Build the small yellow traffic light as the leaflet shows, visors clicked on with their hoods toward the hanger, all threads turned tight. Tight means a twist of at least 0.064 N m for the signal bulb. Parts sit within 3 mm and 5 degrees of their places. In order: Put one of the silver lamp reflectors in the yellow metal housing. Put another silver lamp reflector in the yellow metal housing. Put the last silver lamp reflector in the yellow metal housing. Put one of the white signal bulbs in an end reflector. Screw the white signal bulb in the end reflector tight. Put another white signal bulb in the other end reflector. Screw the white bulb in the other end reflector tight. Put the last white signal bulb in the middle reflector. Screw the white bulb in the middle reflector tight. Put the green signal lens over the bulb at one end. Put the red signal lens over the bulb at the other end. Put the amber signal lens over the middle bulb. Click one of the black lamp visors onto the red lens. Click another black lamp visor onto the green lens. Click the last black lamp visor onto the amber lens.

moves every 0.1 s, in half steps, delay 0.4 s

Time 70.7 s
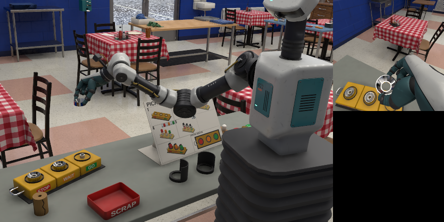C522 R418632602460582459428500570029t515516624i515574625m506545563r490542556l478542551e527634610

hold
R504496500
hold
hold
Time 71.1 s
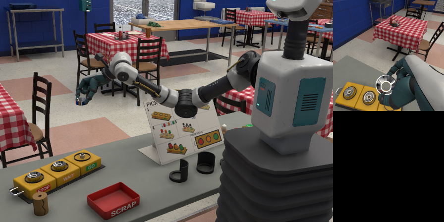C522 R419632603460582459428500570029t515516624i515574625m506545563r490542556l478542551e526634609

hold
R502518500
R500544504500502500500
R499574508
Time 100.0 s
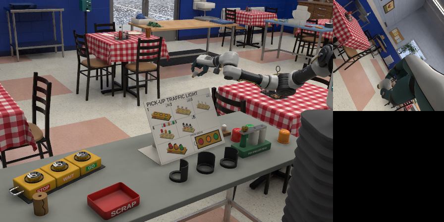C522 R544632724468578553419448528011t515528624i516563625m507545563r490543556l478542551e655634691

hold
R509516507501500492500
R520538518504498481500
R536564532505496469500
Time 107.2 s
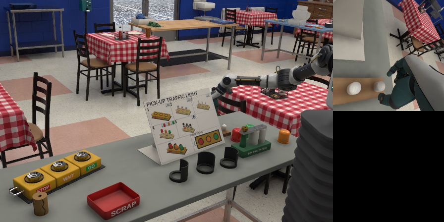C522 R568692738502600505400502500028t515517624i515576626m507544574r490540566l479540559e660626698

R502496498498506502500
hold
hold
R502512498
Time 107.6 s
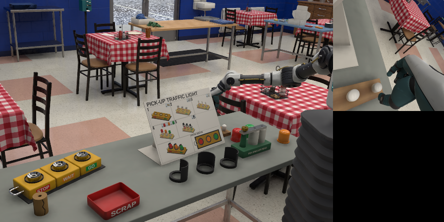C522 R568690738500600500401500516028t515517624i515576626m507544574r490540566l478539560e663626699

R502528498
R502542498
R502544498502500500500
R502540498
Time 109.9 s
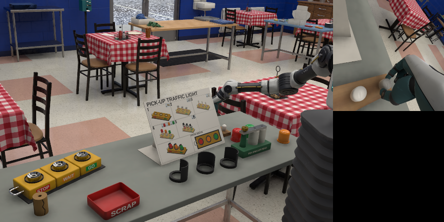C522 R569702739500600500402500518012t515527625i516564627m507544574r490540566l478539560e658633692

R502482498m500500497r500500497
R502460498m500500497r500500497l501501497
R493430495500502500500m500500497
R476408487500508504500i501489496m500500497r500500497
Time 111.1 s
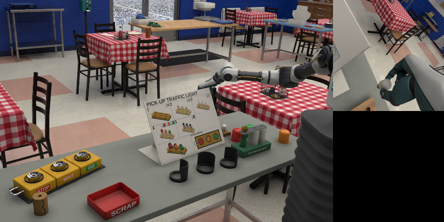C522 R555673734491600501406491532011t515527624i515562625m507544566r490540558l479540553e659626698

R449410443502518536500
R445432420502510540500r500502499l500501500
R447454405502502540500
R456462408502500538500
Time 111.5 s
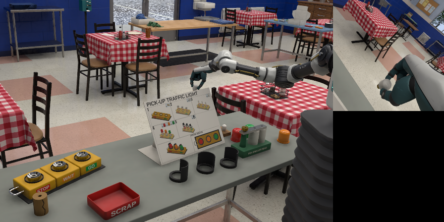C522 R542648728473596504417475550011t515527624i515562625m507545563r490541556l478541551e653626695

R469468423502498532500
R481472438501498526500
R491478459500498518500
hold
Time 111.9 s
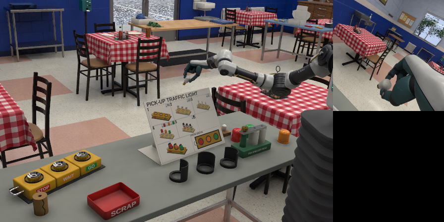C522 R532637714451587507428456553011t515527624i515562625m507545563r490543556l478542551e649633689

hold
hold
hold
hold
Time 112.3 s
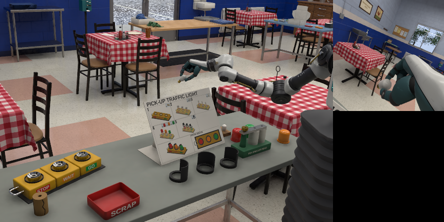C522 R527632703438578507436444552011t515527624i515562625m507545563r490543556l478542551e647641681

R500496496
R500498498
hold
hold
hold
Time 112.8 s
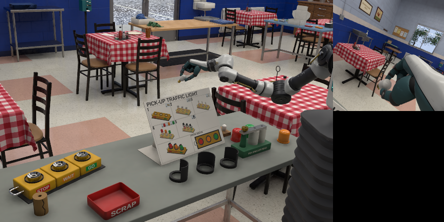C522 R527632704438578507436444552011t515527624i515562625m507545563r490543556l478542551e647641681

B502501501
B508503503
B517507507
B526511511
B534515514
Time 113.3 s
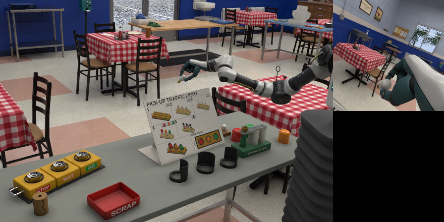C522 R527633704438578507436444552011t515527624i515562625m507545563r490543556l478542551e647641681

B539517516
B543519517
B545520518
R504496500 B544519518
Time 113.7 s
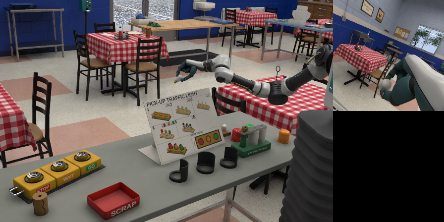C522 R520632698437578505435444551011t515527624i515562625m507545563r490543556l478542551e638641676

B541518517
B538516516
B532514514
B525511511
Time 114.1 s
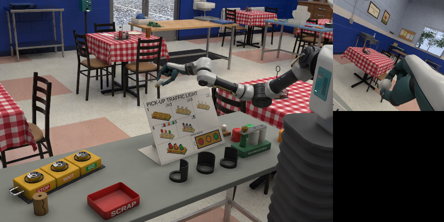C522 R495633679438578502432444548011t515527624i515562625m507545563r490543556l478542551e617641664

B517507507
B508503503
B505502502
B510503504
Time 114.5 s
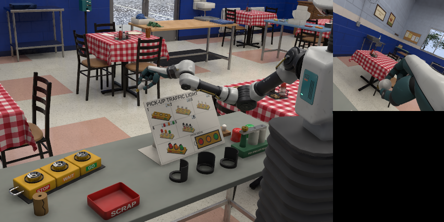C522 R473633660438578499430444544011t515527624i515562625m507545563r490543556l478542551e595641651

B519505507
B527507510
B534510513
B539512516
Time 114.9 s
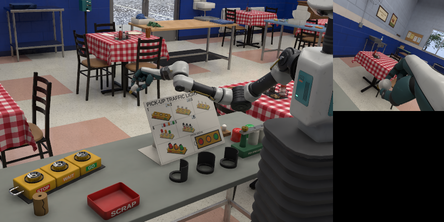C522 R470632656437578498429444543011t515527624i515562625m507545563r490543556l478542551e590640649

B543512517
B545513518
B544513517
B542512517
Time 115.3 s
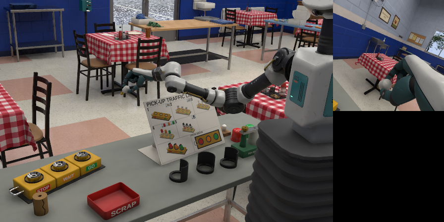C522 R454633643438578496428444541011t515527624i515562625m507545563r490543556l478542551e573641639

B539511516
B533509514
B526507510
B518505507
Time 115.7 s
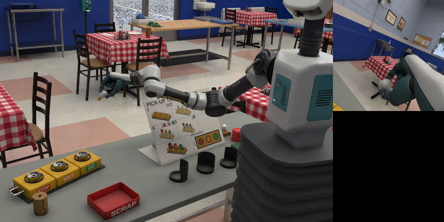C522 R435633626438578493426444537011t515527624i515562625m507545563r490543556l478542551e557641629

B510503504
hold
hold
hold
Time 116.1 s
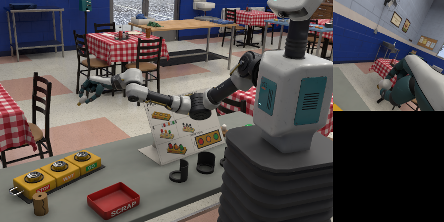C522 R419633610438578491424444534011t515527624i515562625m507545563r490543556l478542551e541641619

hold
hold
hold
hold
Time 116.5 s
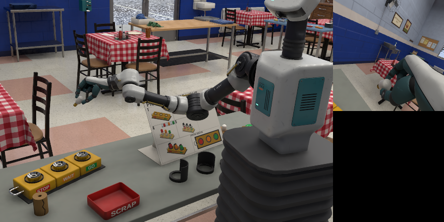C522 R417633608438578490424444534011t515527624i515562625m507545563r490543556l478542551e539640618

hold
hold
R502518500501500490500
R500546498504500479500
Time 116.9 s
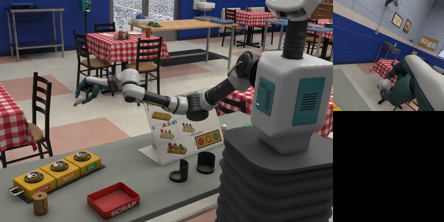C522 R416633608438578490424444534011t515527624i515562625m507545563r490543556l478542551e538641617

R496578498504500467500
R494600499507500457500
R492614499509500451500
R492618497508500449500
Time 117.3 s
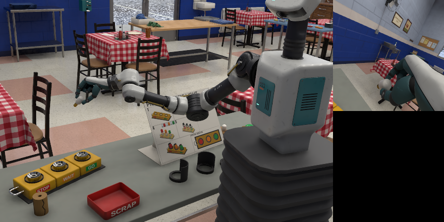C522 R417634608440579491423446534011t515527624i515562625m507545563r490543556l478542551e538641616

R494616499509500451500
R496608498509500455500
R498592498508500465500
R500572498506500477500
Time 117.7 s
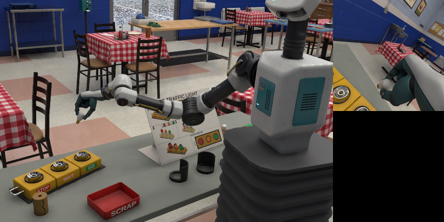C522 R416657609468595494409472532011t515527624i515562625m507545563r490543556l478542551e529642603

R504550500505500489500
R504532500
R504514500
hold
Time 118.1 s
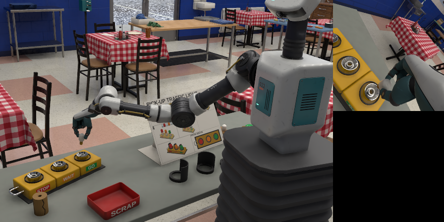C522 R416679608497600499405498531011t515527624i515562625m507545563r490543556l478542551e520637592

hold
hold
hold
hold
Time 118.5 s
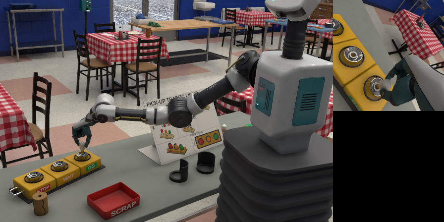C522 R416686609500600500405500531011t515527624i515562625m507545563r490543556l478542551e519637590

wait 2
R502498500500500496500
R498502500499500492500
R496504500497500488500
R498504498t501512497i501490498
R502506498
R504508498
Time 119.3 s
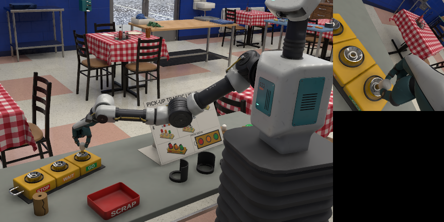C522 R416686609502600500405501531011t515527624i515562625m507545563r490543556l478542551e517635589

R504508500
R504506500i502488496
R504494500
hold
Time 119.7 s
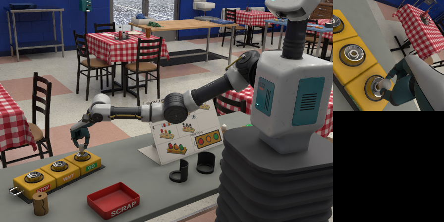C522 R415688609506600499405506531011t515528624i515563626m507545563r490543556l478542551e515631588

hold
hold
hold
hold
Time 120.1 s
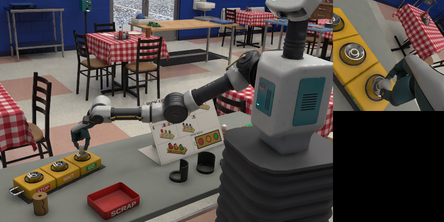C522 R415689609506600499405506531011t516528624i515563626m507545563r490543556l478542551e515631588

Ri502488497
Rt500502499i500498499m500500502r500500501l500500501
Rt500495500i500505500r500499502l500499502
Rt497496500i503504500m500500503r500499503
Rt491498500i508502500m500500503l501499502
Rt486503500i513497500r500500502l501500502
Rt486507500i514494500
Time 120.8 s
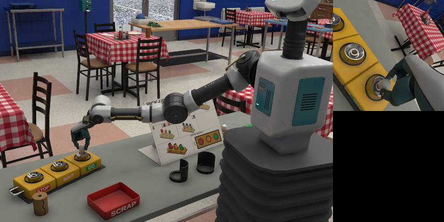C522 R415689609506600499405506531012t516527624i515563626m507545564r490543556l478542551e515631588

Rt492508500i508492500m500500501r500500501
Rt501510500i500490499m500500501r500500501l500500501
R504496498t508512499i493487497m500500502
Rt510512499i493487496
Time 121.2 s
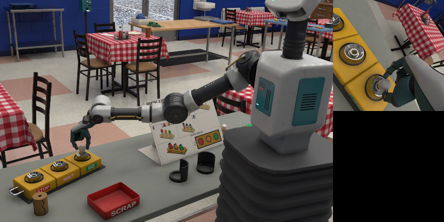C522 R415689609506600499405506531015t505525624i526565626m507545567r490542559l478541554e515631588

Rt510507500i494491497r500500501
Rt511507499l500500501
Rt512507498i494492496
R504496498t512508498i494492496
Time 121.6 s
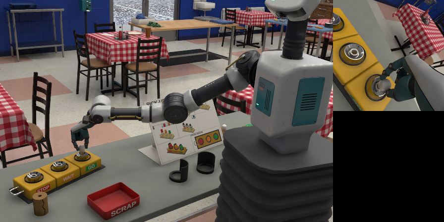C522 R415689609506600499405506531002t502533624i529556626m507545568r490542560l478541555e515631588

Rt512509497i493491495
Rt512511497i494490496
Rt511512496i494489496
Rt510513496i496489496
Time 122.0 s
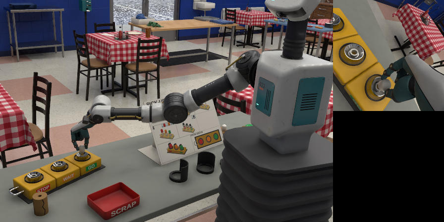C522 R415689609506600499405506531006t505531625i526558626m507545569r490542561l478541556e515631588

hold
Rt503499500i499502500
Rt501496500i499505500
Rt500496500i501505500
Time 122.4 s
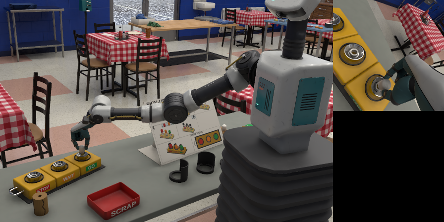C522 R415689609506600499405506531011t513527625i517562626m507545569r490542561l478541556e515631588

Rt495498500i506502500
Rt488502500i511498500
Rt485506500i514494500
Rt488508499i510493499
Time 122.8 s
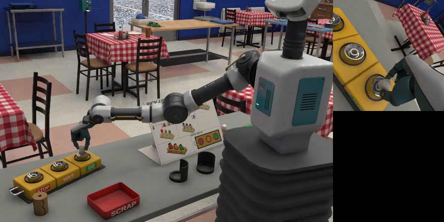C522 R415689609506600499405506531015t515525625i515565626m507545569r490542561l478541556e515631588

R504496500t497509499i503492499
Rt506512499i496489498
Rt510513499i493487497
Rt511508500i494491498
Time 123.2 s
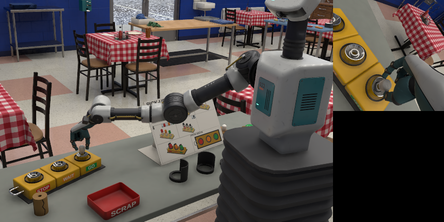C522 R415689609506600499405506531010t501528625i530562626m507545569r490542561l478541556e514631587

Rt511507499i495492497
Ri494492496
Rt511508498
Rt512509497i494491495
